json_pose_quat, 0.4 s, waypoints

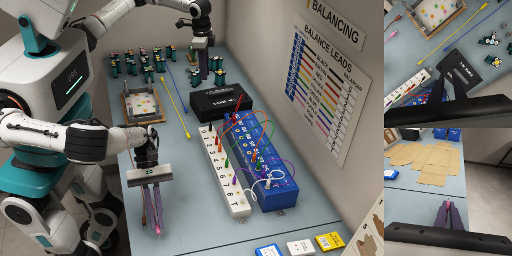R 462 -219 59, 33 -62 -71, -88 -47 -1, 10. L 458 400 192, 9 0 -100, 0 100 0, 24. Base. Camera 730 -879 982, -19 75 -63, 97 25 0
{"right": {"position": [0.462, -0.219, 0.059], "rotation": [0.195, 0.790, -0.479, 0.329], "gripper": 0.010}, "left": {"position": [0.458, 0.400, 0.192], "rotation": [0.044, -0.001, 0.999, -0.001], "gripper": 0.024}, "base": [0.000, 0.000, 0.000]}

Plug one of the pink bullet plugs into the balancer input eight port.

{"right": {"position": [0.475, -0.208, 0.065], "rotation": [0.191, 0.772, -0.539, 0.278], "gripper": 0.000}}
